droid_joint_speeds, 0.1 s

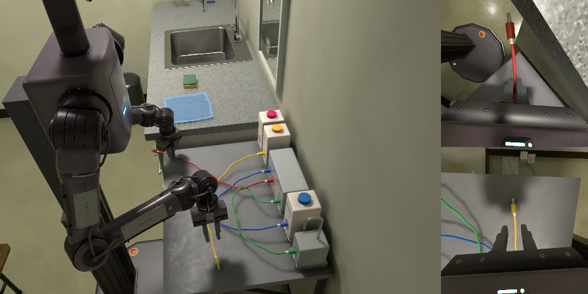R joints -13 24 -28 113 10 -96 105, 342 -209 87, 4 -26 -97, -99 -14 0, 26. L joints -43 -5 15 116 -16 -73 135, 205 284 14, -2 2 -100, 72 70 0, 5. Torso joints 901. Base. Camera 337 -855 1057, 6 74 -67, 99 -12 -5

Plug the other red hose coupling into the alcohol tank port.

[0.00, 0.00, 0.00, 0.00, 0.00, 0.00, 0.00, 0.77, -0.03, 0.03, -0.13, 0.23, 0.02, -0.21, -0.02, 1.00, 0.000, 0.000, 0.000, 0.00]
